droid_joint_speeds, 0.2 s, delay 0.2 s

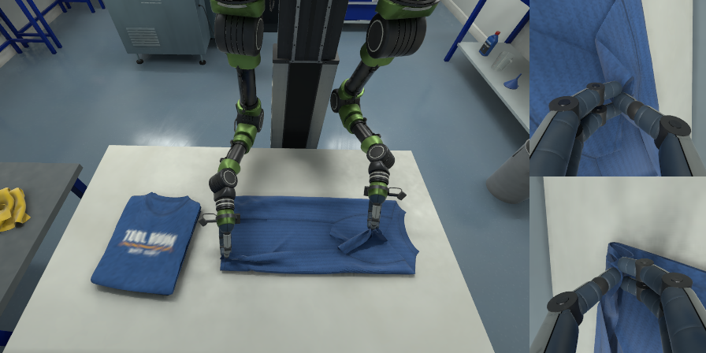R joints 12 -14 114 48 -30 122, 564 -260 847, 65 0 -76, -73 -26 -63, 0, tips 0 -5 146, 12 9 147, -12 9 147. L joints 11 -30 130 50 -32 117, 462 235 875, 65 0 -76, 72 -34 61, 0, tips 0 4 144, 12 -5 147, -12 -1 146. Torso joints 581. Base. Camera 844 -125 1677, -58 -2 -81, -3 100 0

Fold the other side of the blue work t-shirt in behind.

[0.01, -0.05, 0.05, -0.09, -0.06, 0.09, 1.00, 0.000, 0.000, 0.000, 0.000, 0.000, 0.000, 0.000, 0.000, 0.000, 0.03, -0.06, -0.04, 0.04, -0.02, -0.06, 1.00, 0.000, 0.000, 0.000, 0.000, 0.000, 0.000, 0.000, 0.000, 0.000, 0.000, 0.000, 0.000, 0.00]
